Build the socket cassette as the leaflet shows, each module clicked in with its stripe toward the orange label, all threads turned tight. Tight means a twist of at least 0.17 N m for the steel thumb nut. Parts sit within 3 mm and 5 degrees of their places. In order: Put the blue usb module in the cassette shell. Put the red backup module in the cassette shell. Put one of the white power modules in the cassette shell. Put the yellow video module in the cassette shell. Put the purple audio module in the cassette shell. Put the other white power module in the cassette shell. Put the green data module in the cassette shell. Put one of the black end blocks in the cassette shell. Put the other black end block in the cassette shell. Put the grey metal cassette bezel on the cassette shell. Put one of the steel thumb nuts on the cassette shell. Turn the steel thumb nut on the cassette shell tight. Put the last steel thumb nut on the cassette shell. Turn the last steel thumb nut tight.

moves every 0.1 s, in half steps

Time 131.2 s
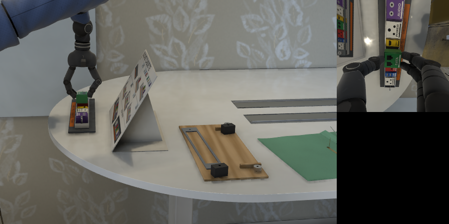C519 R418644728495600500401495486039t500468676i515530678m485529678e473518642

R497506499503502493500
R496518500501500495500
R497528499
R498534501
R498534501502500499500
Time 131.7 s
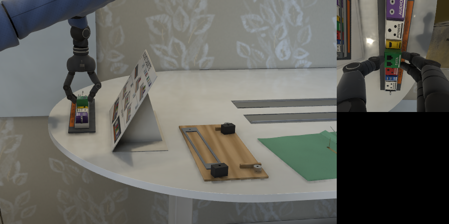C519 R418650728499600500401499487039t500468676i515530678m485529678e472521644

R496526500
R496518500
R497524502
R498526501
R498528501
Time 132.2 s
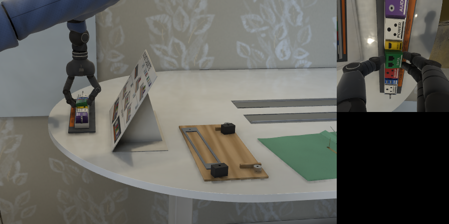C519 R418653728501600502401501487039t500472674i515533678m485533679e473524645

R498526501
R498526501
hold
hold
hold
Rt500519495i500473492m500473492
